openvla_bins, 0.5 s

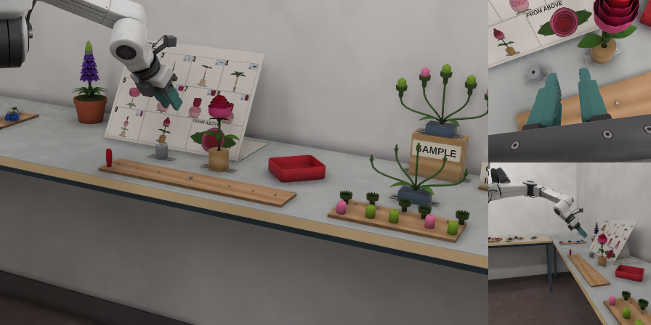R -177 -147 1983, 37 56 75, 81 20 -55, 24. Camera 1424, 3 -95 -31

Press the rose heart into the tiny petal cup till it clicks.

46 165 144 129 71 110 66
